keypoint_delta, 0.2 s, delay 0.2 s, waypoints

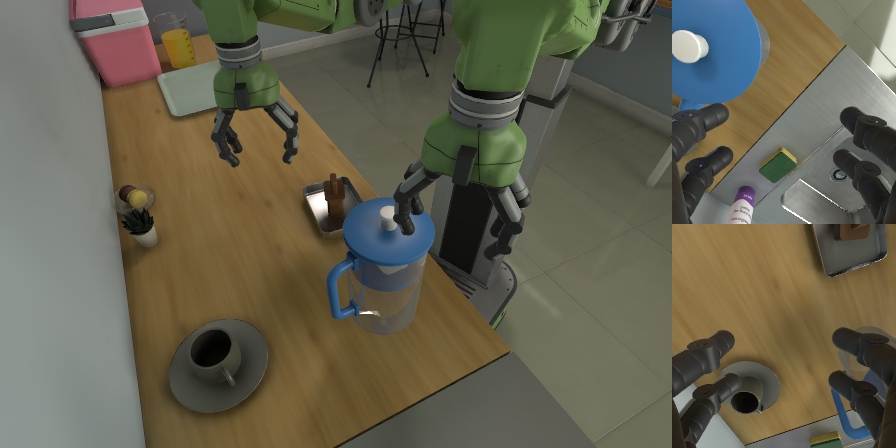R -142 379 546, 0 100 0, 100 0 4, 70, tips 19 -43 146, 18 43 146, -18 43 146, -18 -43 146. L 121 341 323, 0 100 1, 90 1 -43, 80, tips 18 48 146, 18 -48 147, -18 -48 147, -18 48 147. Base. Camera 657, -3 71 70, 100 5 0

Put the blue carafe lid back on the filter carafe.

R500500500494499501503499503t500500500i500500500m500500500r500500500 L514496481504500499493501496t500501500i500500500m500500500r500500500 B500500500
